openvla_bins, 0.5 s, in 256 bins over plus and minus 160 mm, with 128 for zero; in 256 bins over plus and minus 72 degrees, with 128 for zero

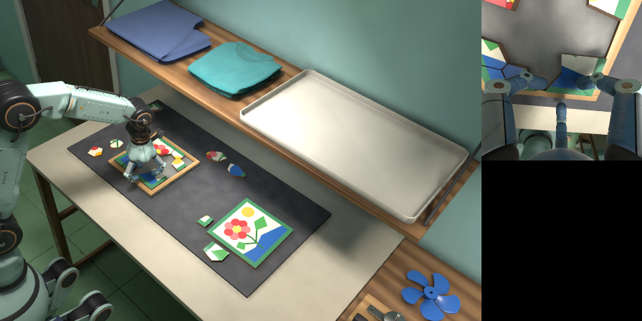R -317 44 1569, -8 72 69, 43 65 -63, 49, tips 0 -33 133, 28 16 133, -28 16 133. Base. Camera 1178, 7 -72 -69

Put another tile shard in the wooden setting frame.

102 101 153 130 111 111 89 128 128 128 128 128 128 128 128 128 128 128 128
